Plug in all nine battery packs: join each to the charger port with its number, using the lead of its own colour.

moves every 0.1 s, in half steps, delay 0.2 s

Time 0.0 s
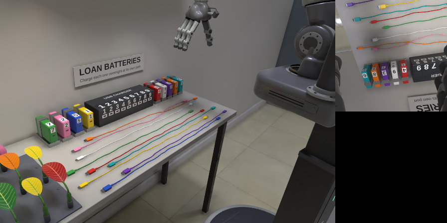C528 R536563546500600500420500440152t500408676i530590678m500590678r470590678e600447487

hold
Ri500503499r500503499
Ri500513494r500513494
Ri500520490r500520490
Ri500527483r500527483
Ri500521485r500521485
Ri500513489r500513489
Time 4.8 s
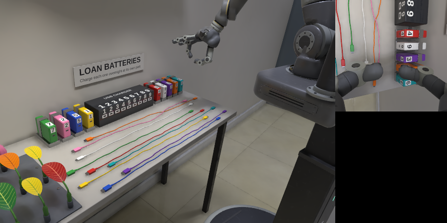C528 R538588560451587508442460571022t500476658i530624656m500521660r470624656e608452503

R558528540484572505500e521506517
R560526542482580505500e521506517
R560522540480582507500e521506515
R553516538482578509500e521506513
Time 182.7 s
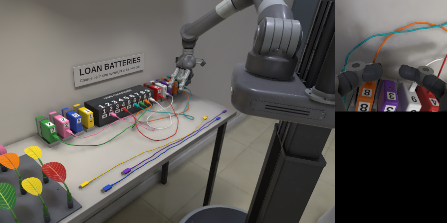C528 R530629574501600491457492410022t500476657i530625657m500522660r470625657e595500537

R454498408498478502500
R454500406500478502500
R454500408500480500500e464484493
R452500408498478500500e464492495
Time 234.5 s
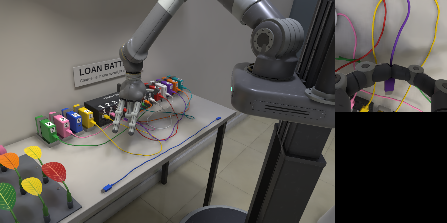C528 R473632481502600492472493404000t500489658i530626656m500508660r470626655e533491517

R479508573500548498500e511510514
R474524565500536500500e497526514
R470538551500522500500e486540513
R473540535502512500500e482542509
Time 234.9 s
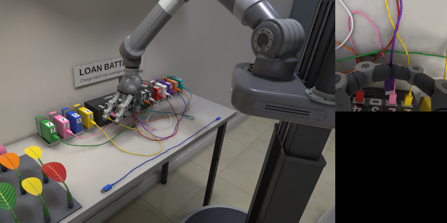C528 R468634497500600491441493419000t500489658i530626656m500508660r470626655e535495520

R477532521502504500500e484534505
R488518510e490518502
Re496504500
hold
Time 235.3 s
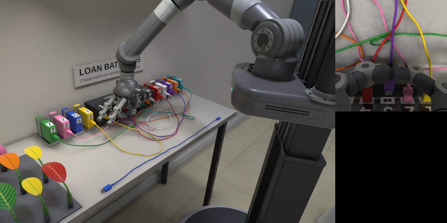C528 R464641502501600491437493423000t500489658i530626656m500508660r470626655e532502521

hold
R498498500496500504500
R496498502492500506500
R498500504490502506500
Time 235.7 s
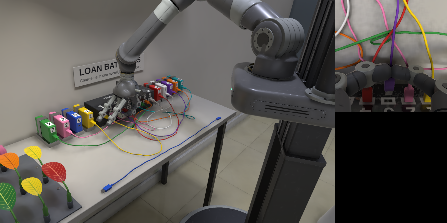C528 R463641502499599490437492423000t500489658i530626656m500508660r470626655e532502522

R498502502490502508500
R498500502492500508500
R498500502492500506500
R496500502490500506500
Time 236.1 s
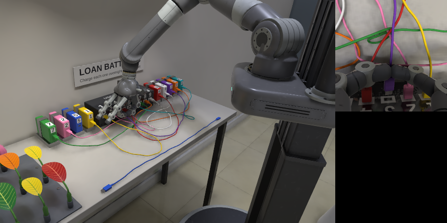C528 R463641503494598484437483424000t500489658i530626656m500508660r470626655e537505526

R496500504492500506500
R494500504496500504500
R492500504
R490500506
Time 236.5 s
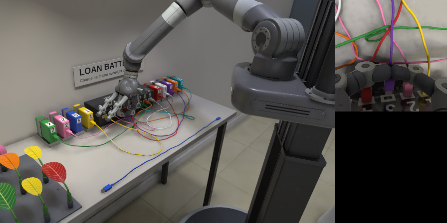C528 R462641503490597478438477425000t500489658i530626656m500508660r470626655e541508530

R490500508
R490500510500498500500
R488498510500496500500
R484496513500494502500
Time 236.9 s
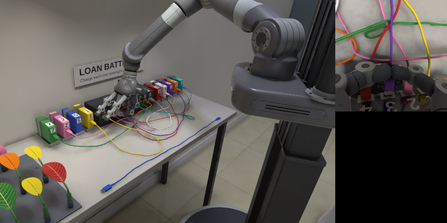C528 R461642504490597478438477425000t500489658i530626656m500508660r470626655e541509530

R483496515500490502500
R485498517
R487502517
hold
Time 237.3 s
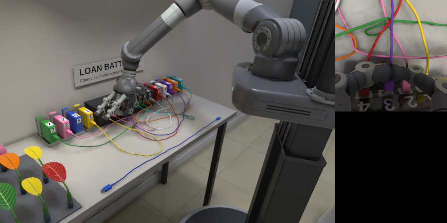C528 R460641504491597477441477423000t500489658i530626656m500508660r470626655e541510530

hold
hold
hold
hold
hold
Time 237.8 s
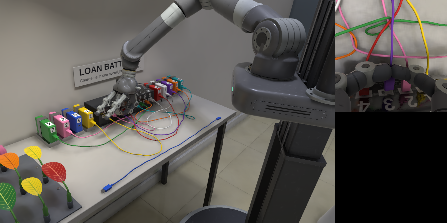C528 R460641505491597478441477423000t500489658i530626656m500508660r470626655e540510530

R494504510500500502500
R502506504500502502500
R510508498498502500500
R518508491498502500500
R522508487498504500500
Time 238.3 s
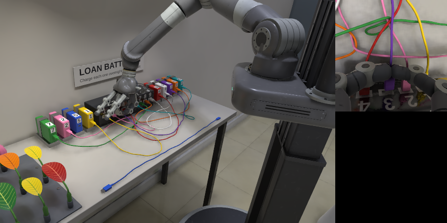C528 R460641505490597479440477424000t500489658i530626656m500508660r470626655e541509530

R520504487
R512502492500502500500
hold
R500500498
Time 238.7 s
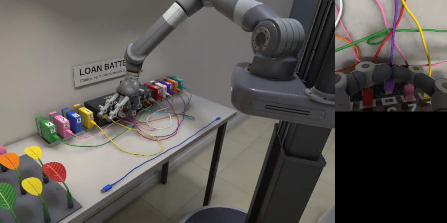C528 R464642502490597478438477425000t500489658i530626656m500508660r470626655e542507529

hold
R498500500498500500500
R494500506494500504500
R488500512492500506500
R488500512
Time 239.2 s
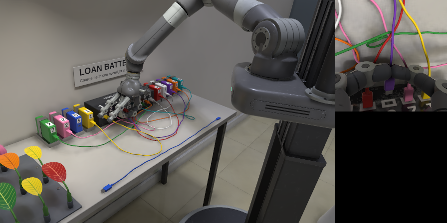C528 R464642502490597477438476425000t500489658i530626656m500508660r470626655e543508531

R488500510
R488500506
R488500508
R488498512500498502500
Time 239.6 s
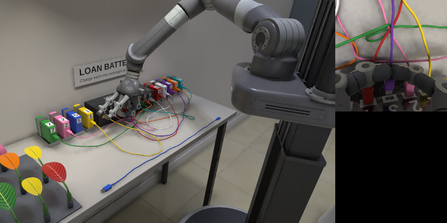C528 R462642504488596474438472426000t500489658i530626656m500508660r470626655e544511532

R486496513500496502500
R483494517500494500500
R479494521502490500500
R479496521502492502500
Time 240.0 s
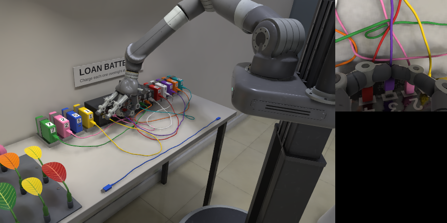C528 R461642505488596474439472426000t500489658i530626656m500508660r470626655e544513532

hold
hold
R487498515e504508504
R496498506502496502500e508502504
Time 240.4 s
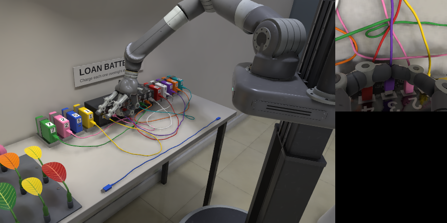C528 R461642505488596474440472425000t500489658i530626656m500508660r470626655e544512532

R502498500500498502500
R510498494500498500500
R516498487500500500500
R515500485
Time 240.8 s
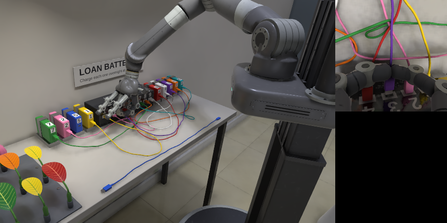C528 R462642504487596474439472426000t500489658i530626656m500508660r470626655e545511532

R512500490498500498500
R504500498
R500500500500500500500
hold
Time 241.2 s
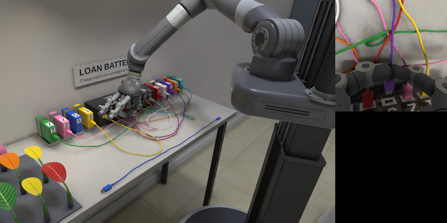C528 R464642502487596474438472426000t500489658i530626656m500508660r470626655e546509532

hold
R494500506
R488500510
R486500511
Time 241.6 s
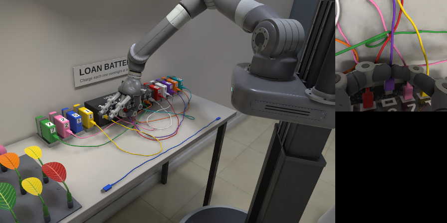C528 R464642502487596474439472426000t500489658i530626656m500508660r470626655e546510532

R490500508
R492500508
R490500508
R488498510502498500500
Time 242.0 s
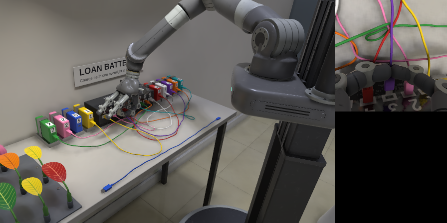C528 R462642504487596474438472426000t500489658i530626656m500508660r470626655e545511532

R486496513502496500500
R485496517500492502500
R481494521500492502500
R479494521
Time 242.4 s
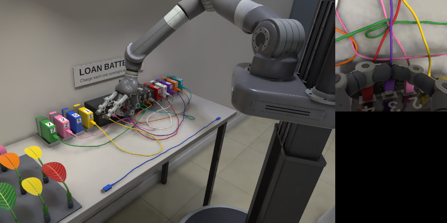C528 R461642505488596474439472426000t500489658i530626656m500508660r470626655e544513532

R479496521502494502500
hold
hold
hold
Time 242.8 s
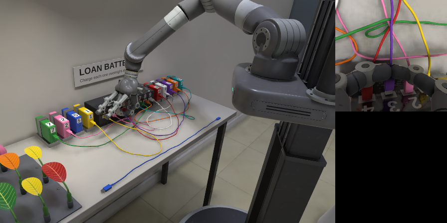C528 R461642505488596473440472425000t500489658i530626656m500508660r470626655e544513532

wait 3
R479494519
R483494517
R490496510502494500500
R498496504502496500500
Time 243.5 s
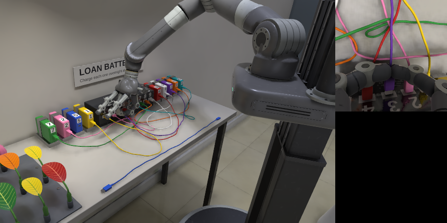C528 R461642505488596474440472425000t500489658i530626656m500508660r470626655e544512532

R506496498500498500500
R512498492500500500500
R516500487500500500500
R515500485500500500500
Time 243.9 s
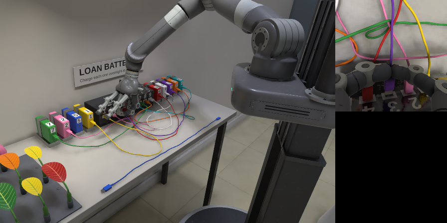C528 R462641504487596474439472426000t500489658i530626656m500508660r470626655e545510532

hold
hold
hold
hold
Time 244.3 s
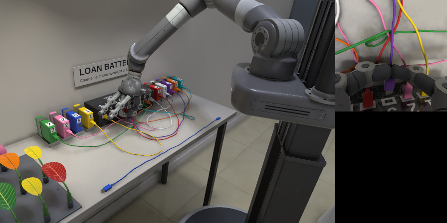C528 R464641502487596475439472426000t500489658i530626656m500508660r470626655e545508532

hold
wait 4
R494500506e502508504
R488500510500502500500e502514506
R488500510e498510502
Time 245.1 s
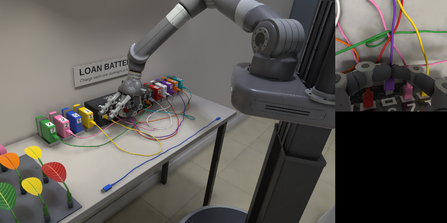C528 R464641502487596474439472426000t500489658i530626656m500508660r470626655e546509532

R490500508
R490500506
R490500508
R490498510500498500500
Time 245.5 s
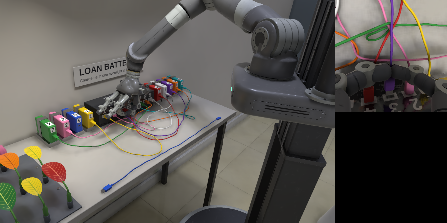C528 R462641504487596474438472427000t500489658i530626656m500508660r470626655e545511532

R488496510500494500500
R485496515500492502500
R479494519502492502500
R479494521
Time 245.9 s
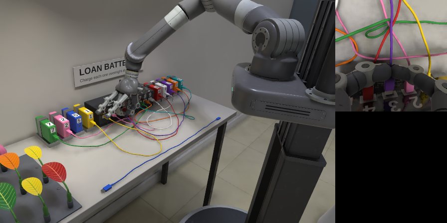C528 R461642505488596473439472426000t500489658i530626656m500508660r470626655e545513533

R479494521502494502500
hold
hold
hold
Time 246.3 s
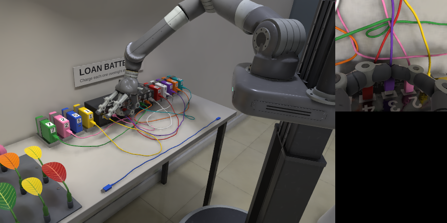C528 R461642505488596473440472425000t500489658i530626656m500508660r470626655e545513533

hold
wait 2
R486496511502494502500
R494496504502496502500
R502498498500498500500
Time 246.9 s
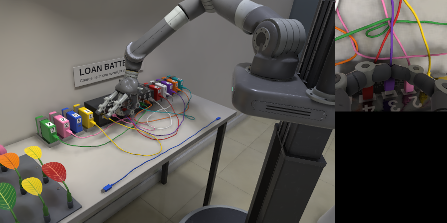C528 R461642505488596474439472426000t500489658i530626656m500508660r470626655e545512533

R508498492500498500500
R513500485500500500500
R515502483
R512502490
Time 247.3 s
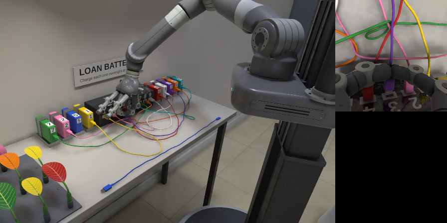C528 R462641504486596474439471426000t500489658i530626656m500508660r470626655e545510532

hold
hold
hold
R494498504
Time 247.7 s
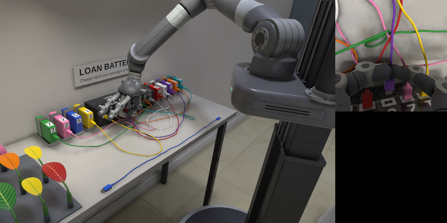C528 R464642502487596474439472426000t500489658i530626656m500508660r470626655e546509532

R488498510
R486500511
R488500508
R492500506
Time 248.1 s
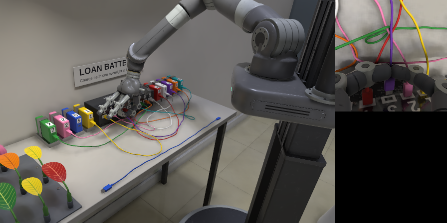C528 R462642504487596474439472426000t500489658i530626656m500508660r470626655e545510532

R490498508
R488498510
R488496510502496500500
R485494515502492500500
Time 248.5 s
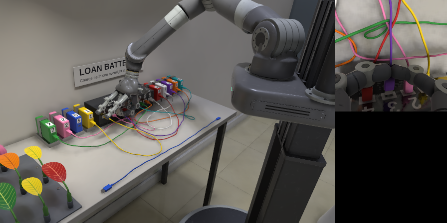C528 R461642505487596474438471427000t500489658i530626656m500508660r470626655e545512532

R479494519500492500500
R481494521502494502500
R481494521
R481494519502494502500
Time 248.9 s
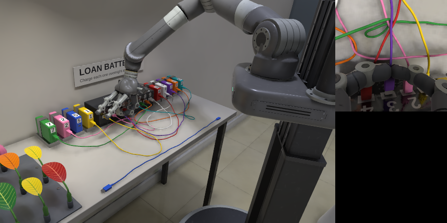C528 R461642505488596473440472425000t500489658i530626656m500508660r470626655e544513532

hold
hold
R488494512502494502500e504506504
R496496506502496502500
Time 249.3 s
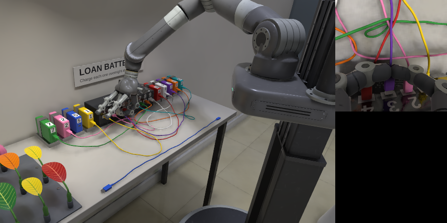C528 R461642505488596473439472426000t500489658i530626656m500508660r470626655e544512532

R502496498500498500500
R510496492500498500500
R516498487502500500500
R518500487500502498500
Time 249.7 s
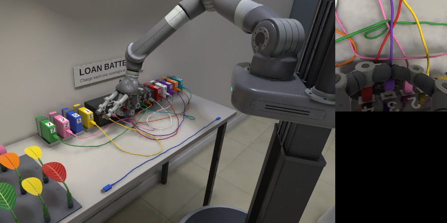C528 R462641504487596474439471426000t500489658i530626656m500508660r470626655e546511533

R512502490500500498500
hold
hold
hold
